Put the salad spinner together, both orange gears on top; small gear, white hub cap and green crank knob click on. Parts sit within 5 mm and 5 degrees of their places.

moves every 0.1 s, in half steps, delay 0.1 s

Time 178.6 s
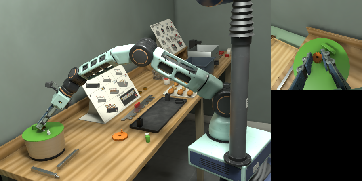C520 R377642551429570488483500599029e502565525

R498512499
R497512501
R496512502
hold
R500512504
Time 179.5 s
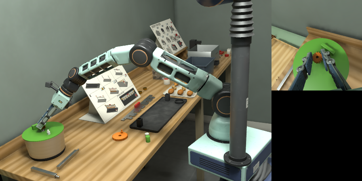C520 R377642551429570487482500598029e502565526

R506512506
R505514503
R506514501
R506514501
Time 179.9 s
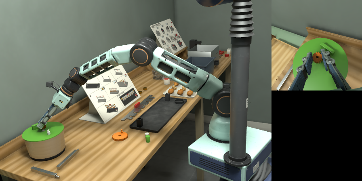C520 R378641551429569487483500598029e503565526

R504514500
R503512499
R504512498
R504512498
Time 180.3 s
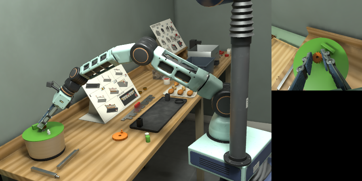C520 R378641551429569488483500598029e503564526

R502512497
hold
R500500500
R500504500
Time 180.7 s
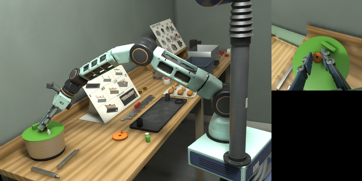C520 R378643551430570488483500598029e503564526

R500508500
R500508500
R500508500501500498500
R500508500
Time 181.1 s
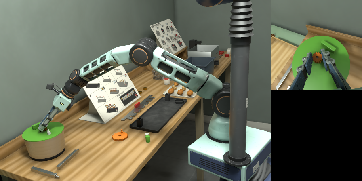C520 R378644551430570488483500598029e503565526

R500510500
R500512500
hold
R500514500
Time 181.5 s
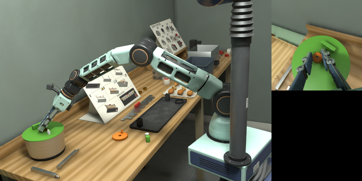C520 R378645551430570488483500598029e502565526

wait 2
R500514500499498497500
hold
R497502501500502500500
hold
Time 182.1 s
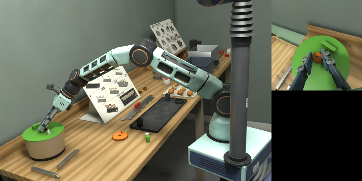C520 R378644551430570487483500598029e502565526

hold
R500502500
hold
R500504500
R500510500
R500514500
R500518500
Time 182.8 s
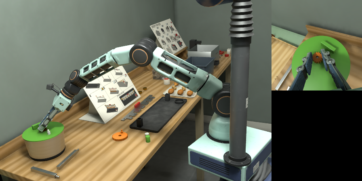C520 R378645551429570488483500599029e502565526

R500524500
R500528500
R500534500
R500538500
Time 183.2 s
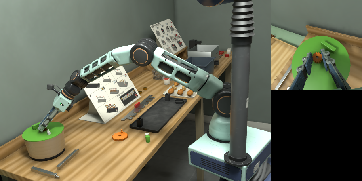C520 R378645551429569488483500599029e503565527

R500544500
R500548500
R500552500
R500556500
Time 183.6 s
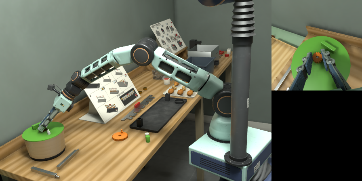C520 R378645551427568488483499599029e503565528

R500560500
R500560500
R495508501501500498500
R497508501501500494500
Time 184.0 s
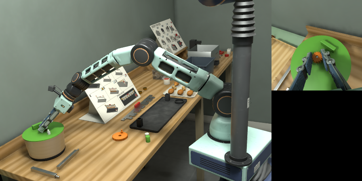C520 R378646551427567488483500599029e502566528

hold
R501508498501500498500
hold
hold
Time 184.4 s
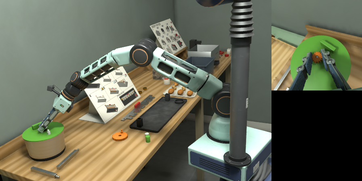C520 R378646551428569488483500599029e503566527

R503506499500498496500
hold
R503506499502500497500
hold
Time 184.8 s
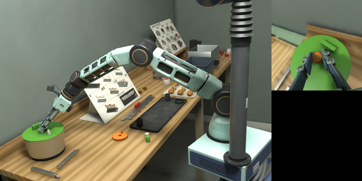C520 R378646551429569487483500598029e502566527

hold
hold
R500500500500500500500
hold
hold
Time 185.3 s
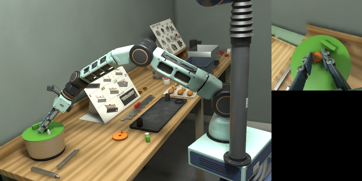C520 R378646551429569488483500599029e503565527

hold
R500500500500500500516
hold
hold
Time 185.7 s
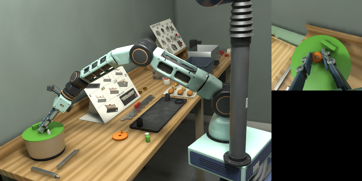C520 R378646551429569488483500599036e503565527

hold
R500494500
R500476500501500498500
R500462500
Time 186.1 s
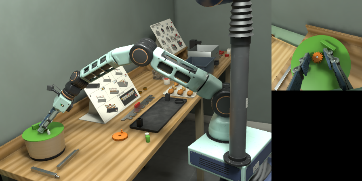C520 R378644551429570488483500599045e503565526

R504466500
R516474505500498500500
R540476511499496502500
R565476519499494502540
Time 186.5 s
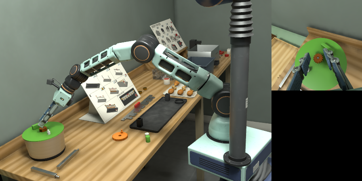C520 R381638551430570488482499598045e505562525

R585484526499492502540
R593494526498492503540
R597504528498494503539
R598510526497494501500
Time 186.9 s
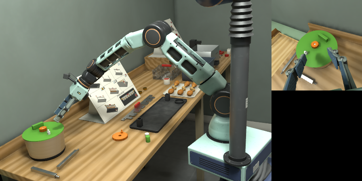C520 R402635558428567484477499597084e520547532

R596520525497494501500
R596526525499494502500
R596530525499496502500
R593532523497496501500e534486517
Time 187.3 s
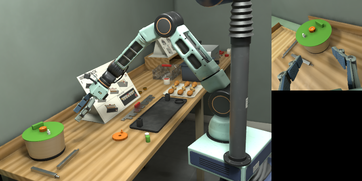C520 R421640563428566481475499597096e529543537

R591538522
R591542522499498502500
R589542521
R587542520
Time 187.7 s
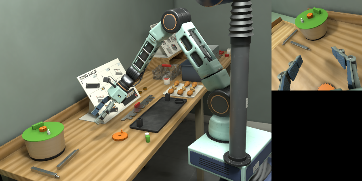C520 R441648569427565480473500596096e537540541

R587544518497500501500
R588546519
R588546519
R579542515499500502500
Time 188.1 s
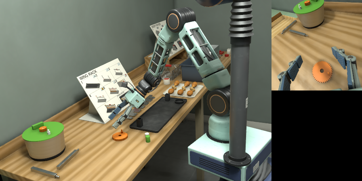C520 R460658573426564480474500596096e542541547

R563534511
R544522507
hold
R504502500
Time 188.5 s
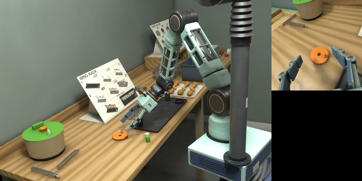C520 R473664575425563480474500596096e546543553

hold
hold
R482516499
R467534497
